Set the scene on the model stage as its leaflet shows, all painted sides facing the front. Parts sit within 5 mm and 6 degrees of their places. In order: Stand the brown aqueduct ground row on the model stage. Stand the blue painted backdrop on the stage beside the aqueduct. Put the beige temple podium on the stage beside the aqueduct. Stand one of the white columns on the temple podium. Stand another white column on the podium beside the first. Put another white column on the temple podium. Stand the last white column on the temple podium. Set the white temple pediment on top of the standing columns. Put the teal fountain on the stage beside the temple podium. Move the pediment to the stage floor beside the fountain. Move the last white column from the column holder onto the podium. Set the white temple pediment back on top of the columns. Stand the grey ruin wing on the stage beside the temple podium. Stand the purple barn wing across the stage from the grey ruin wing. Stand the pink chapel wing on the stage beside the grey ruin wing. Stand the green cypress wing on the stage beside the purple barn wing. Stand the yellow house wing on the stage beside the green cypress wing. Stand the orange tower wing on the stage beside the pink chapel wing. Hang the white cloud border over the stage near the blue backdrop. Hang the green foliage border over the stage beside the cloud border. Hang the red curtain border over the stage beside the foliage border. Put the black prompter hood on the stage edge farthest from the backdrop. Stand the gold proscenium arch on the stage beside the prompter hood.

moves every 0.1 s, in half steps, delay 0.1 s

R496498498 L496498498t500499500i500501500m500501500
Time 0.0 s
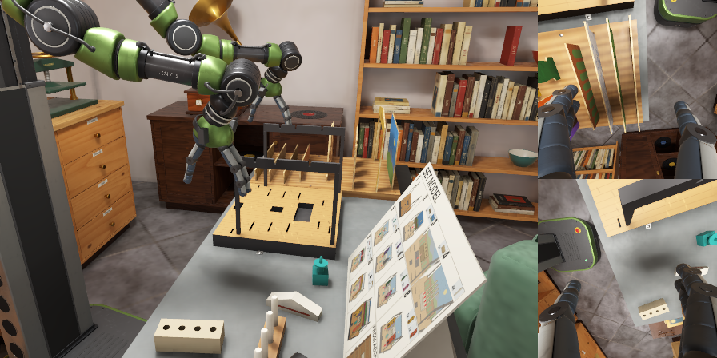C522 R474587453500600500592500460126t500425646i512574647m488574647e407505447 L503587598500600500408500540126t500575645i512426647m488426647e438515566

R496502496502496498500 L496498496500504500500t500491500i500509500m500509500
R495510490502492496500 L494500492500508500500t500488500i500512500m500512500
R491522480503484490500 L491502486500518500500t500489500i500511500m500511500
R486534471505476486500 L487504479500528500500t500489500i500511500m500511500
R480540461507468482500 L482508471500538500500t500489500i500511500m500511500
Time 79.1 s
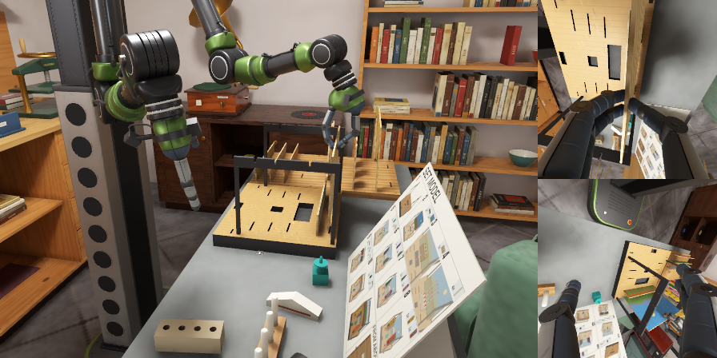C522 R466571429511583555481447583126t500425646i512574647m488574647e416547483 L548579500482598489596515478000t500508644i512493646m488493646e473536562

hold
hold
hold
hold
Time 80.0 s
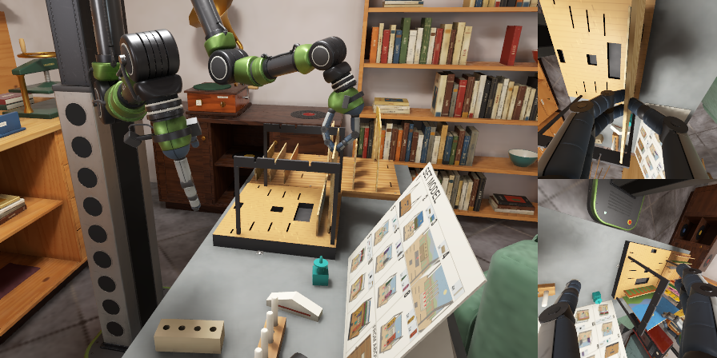C522 R466571429511583555481447583126t500425646i512574647m488574647e416547483 L548580499482598489596515478000t500508644i512493646m488493646e473536562

L500502502
L500504502
hold
L500498502
L497498504
hold
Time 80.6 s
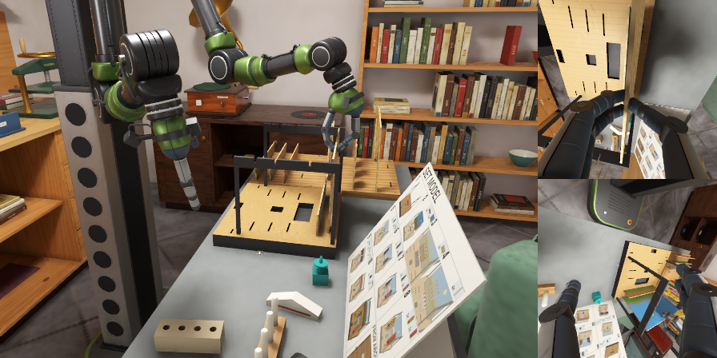C522 R466571430511583555481447583126t500425646i512574647m488574647e416547483 L548580499482598489596515478000t500508644i512493645m488493646e473536562

hold
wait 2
L498496502
L498492502
L498490500
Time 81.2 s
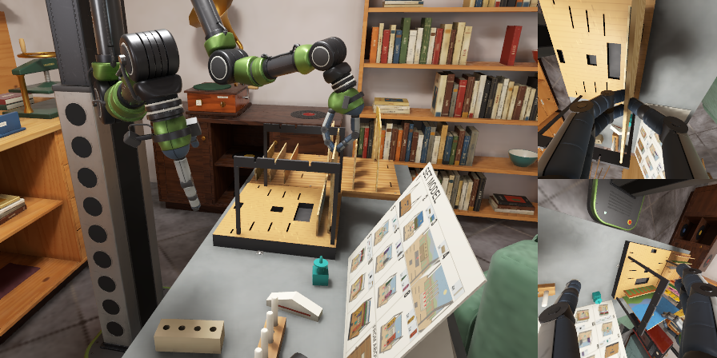C522 R466571429511583555481447583126t500425646i512574647m488574647e416547483 L548580500482598489596515478000t500508644i512493646m488493646e473536562

L498492500498500498500
hold
hold
L498496502
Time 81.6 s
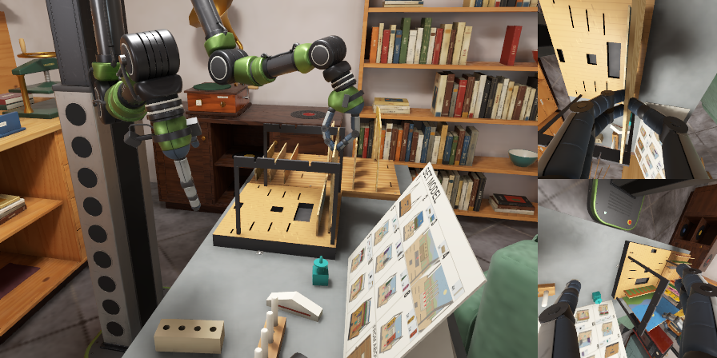C522 R466571429511583555481447583126t500425646i512574647m488574647e416547483 L548579499483598488597514478000t500508644i512493646m488493646e473537562

hold
hold
L498498502
L498502502
L498504502
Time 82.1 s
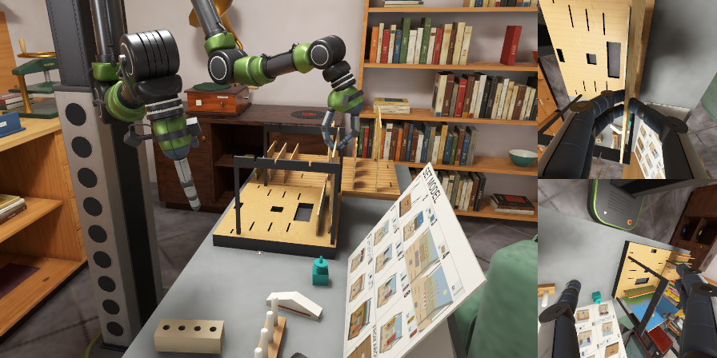C522 R466571429511583555481447583126t500425646i512574647m488574647e416547483 L548579499483598488597514478000t500508644i512493646m488493646e473537562

L498506502
L498504502
L498504502
hold
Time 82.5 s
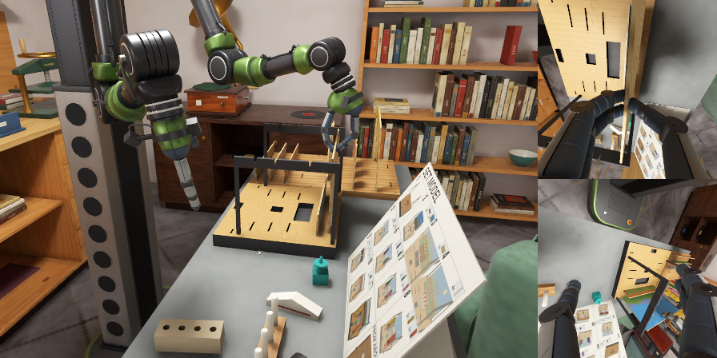C522 R466571429511583555481447583126t500425646i512574647m488574647e416547483 L548580499483598488597514478000t500508644i512493646m488493646e473537562

L497502504
L498502502
L498504502
L500504502
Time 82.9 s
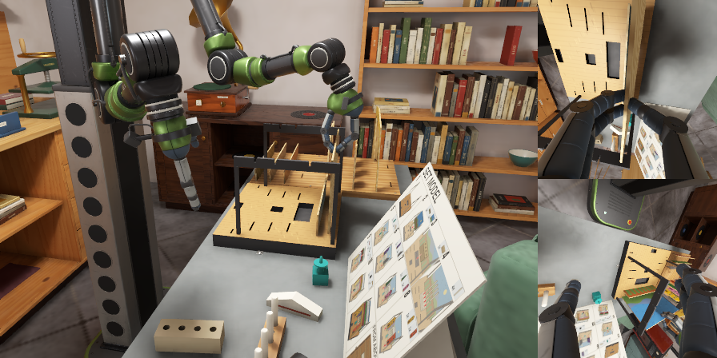C522 R466571430511583555481447583126t500425646i512574647m488574647e416547483 L548581499483598488597514478000t500508644i512493645m488493646e473537562

L500506502
L500510502
L500512502
L500512502500498502500
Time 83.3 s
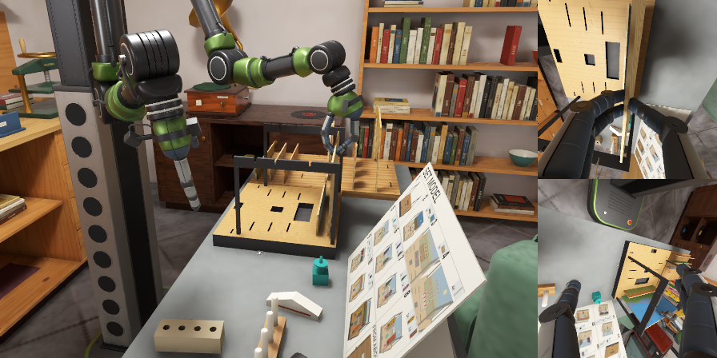C522 R466571429511583555481447583126t500425646i512574647m488574647e416547483 L548583499483598488597514478000t500508644i512493645m488493646e473537562

L500512502
L500510502
L498508502500500500500
L498498502
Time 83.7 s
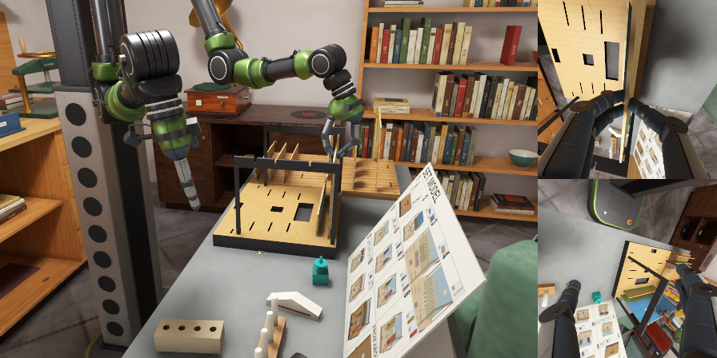C522 R466571430511583555481447583126t500425646i512574647m488574647e416547483 L548585499483598488597515479000t500508644i512493645m488493646e473536562

hold
L498498502
hold
hold
